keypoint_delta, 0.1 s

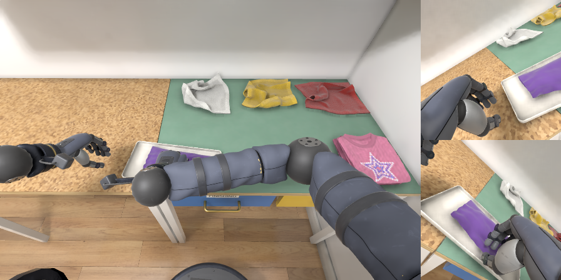R -117 541 291, 4 99 10, 1 -10 100, 12, tips 15 33 124, 21 60 125, 4 60 125, -13 61 122, -27 63 110. L -319 509 328, 24 96 11, -12 14 -98, 21, tips 15 -29 124, 21 -65 125, 4 -65 125, -13 -65 121, -27 -66 109. Base. Head 5 52. Camera 1401, 0 79 62, 100 0 0

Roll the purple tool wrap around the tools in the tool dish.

R488499492493500508496501494t500507498i500497500m500498500r500500500l500501500 Lt500501500i500500501m500499500r500500500l499501500 B500500500
